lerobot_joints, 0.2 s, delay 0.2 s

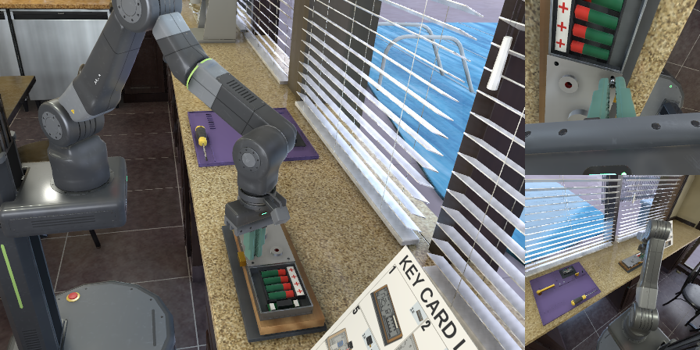R joints 45 49 67 0 64 -154, 436 -466 954, -1 0 -100, -94 -34 1, 8. Torso joints 481. Base. Camera 261 -1140 1544, 23 83 -51, 97 -24 5
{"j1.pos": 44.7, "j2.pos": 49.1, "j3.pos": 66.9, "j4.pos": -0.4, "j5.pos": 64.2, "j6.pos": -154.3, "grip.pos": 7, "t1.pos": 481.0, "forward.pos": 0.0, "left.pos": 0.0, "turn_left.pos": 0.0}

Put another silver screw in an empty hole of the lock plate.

{"j1.pos": 44.7, "j2.pos": 49.8, "j3.pos": 67.1, "j4.pos": -0.4, "j5.pos": 63.3, "j6.pos": -154.3, "grip.pos": 0, "t1.pos": 481.0, "forward.pos": -0.1, "left.pos": 0.0, "turn_left.pos": 0.0}
